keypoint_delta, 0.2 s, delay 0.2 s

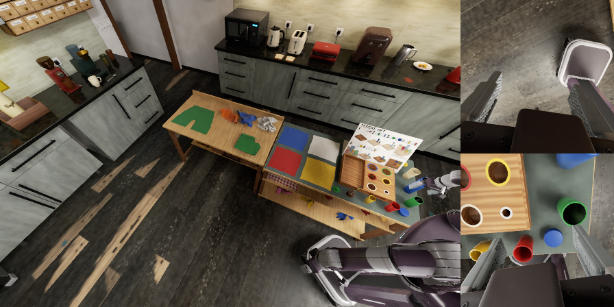R 1197 1077 439, 0 99 12, 93 4 -37, 94. L 351 949 39, 0 100 0, 88 0 47, 94. Base. Camera 1286, -2 82 57, 100 3 0

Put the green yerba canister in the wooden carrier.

R554512477504506484497497467 L500500500 B500500500
